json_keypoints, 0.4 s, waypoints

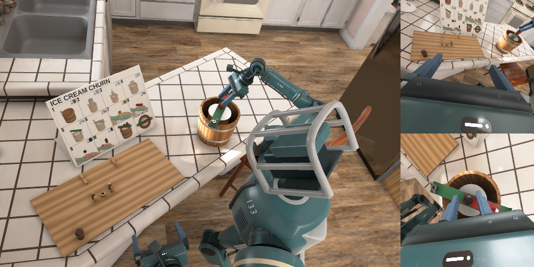R 269 -520 231, 49 21 -85, 39 -92 0, 40. L 357 165 298, 44 -77 -45, -84 -53 9, 110. Base. Camera 283 521 1150, 3 -66 -75, -97 -21 15
{"right": {"points": [210.3, -545.6, 332.7, 257.1, -492.7, 231.1, 280.5, -547.7, 230.9]}, "left": {"points": [303.7, 258.4, 352.7, 301.9, 130.7, 304.4, 411.2, 200.1, 292.0]}, "base": [0.0, 0.0, 0.000]}

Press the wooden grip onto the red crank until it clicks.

{"right": {"points": [224.8, -520.7, 365.3, 269.2, -462.9, 263.8, 297.1, -526.8, 263.5]}, "left": {"points": [303.7, 258.5, 352.7, 302.0, 130.9, 304.4, 411.2, 200.2, 292.0]}}
